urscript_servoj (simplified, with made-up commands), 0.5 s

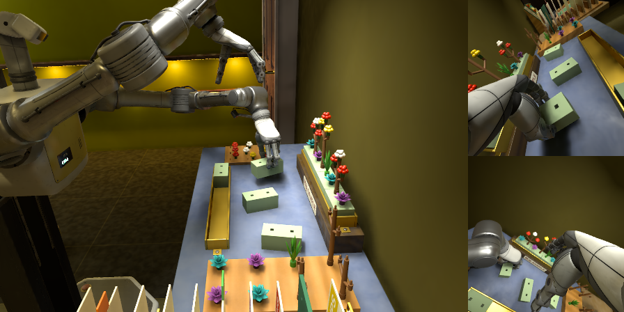R joints 111 32 -63 71 -105 94 -119, 648 68 380, 0 0 -100, 100 0 0, 104, tips 9 -10 133, 25 112 135, 7 113 135, -11 113 131. L joints 62 45 -47 87 86 -66 -21, 735 142 69, 3 0 -100, -38 93 -2, 46, tips 13 -18 134, 26 -81 135, 7 -81 136, -11 -46 60. Torso joints 628. Base. Camera 640 -918 586, -2 91 -42, 100 0 -5
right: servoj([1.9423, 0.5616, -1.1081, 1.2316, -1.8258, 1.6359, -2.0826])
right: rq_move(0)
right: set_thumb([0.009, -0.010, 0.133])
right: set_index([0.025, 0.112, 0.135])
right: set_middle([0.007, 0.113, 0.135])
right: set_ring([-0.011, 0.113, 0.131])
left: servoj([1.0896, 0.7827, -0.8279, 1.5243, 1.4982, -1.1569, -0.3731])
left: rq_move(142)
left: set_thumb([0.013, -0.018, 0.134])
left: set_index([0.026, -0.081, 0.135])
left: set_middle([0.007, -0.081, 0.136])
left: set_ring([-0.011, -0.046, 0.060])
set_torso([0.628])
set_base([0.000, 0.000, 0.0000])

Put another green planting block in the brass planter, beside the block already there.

right: servoj([1.9419, 0.5614, -1.1085, 1.2307, -1.8264, 1.6353, -2.0832])
left: servoj([0.9943, 0.8453, -0.8578, 1.9181, 1.0621, -1.1327, 0.3627])
left: rq_move(178)
left: set_thumb([0.013, -0.036, 0.131])
left: set_index([0.025, -0.072, 0.134])
left: set_middle([0.007, -0.072, 0.133])
set_base([0.000, 0.000, 0.0005])
